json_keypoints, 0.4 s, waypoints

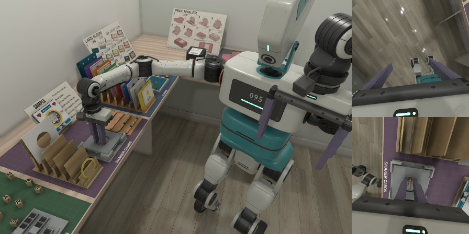R 519 -458 893, 0 0 -100, 39 -92 0, 20. L 399 187 1218, 0 0 -100, 0 -100 0, 128. Base. Camera 874 231 1603, -61 -49 -62, -65 75 4
{"right": {"points": [519.6, -457.7, 1013.4, 511.6, -439.3, 893.3, 527.3, -476.4, 893.4]}, "left": {"points": [399.3, 186.7, 1338.3, 399.4, 112.6, 1218.4, 399.2, 260.6, 1218.2]}, "base": [0.0, 0.0, 0.000]}

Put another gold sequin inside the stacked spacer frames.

{"right": {"points": [400.5, -490.2, 1022.7, 392.6, -471.8, 902.7, 408.3, -508.9, 902.7]}, "left": {"points": [399.2, 186.7, 1338.4, 399.3, 112.6, 1218.4, 399.2, 260.6, 1218.3]}}
